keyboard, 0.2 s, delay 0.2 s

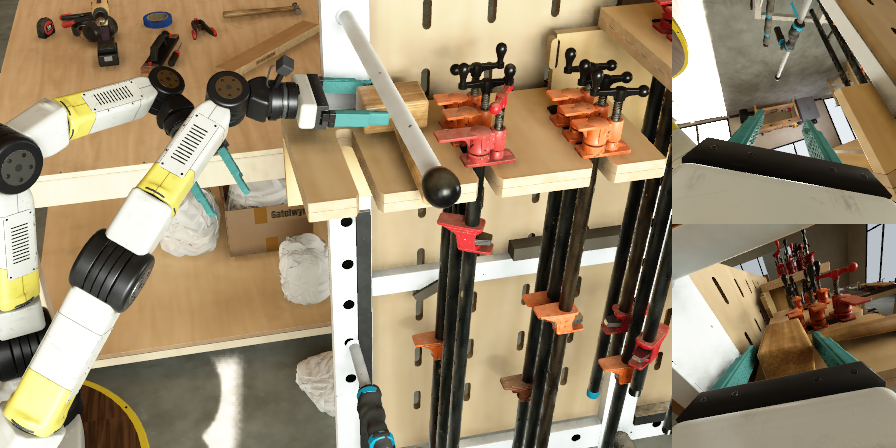R 55 731 1393, 97 14 20, 19 7 -98, 94. L -222 920 1377, 51 52 -69, 84 -46 28, 66. Camera 2256, -1 58 81, 100 2 0

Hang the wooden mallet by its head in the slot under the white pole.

R> x40
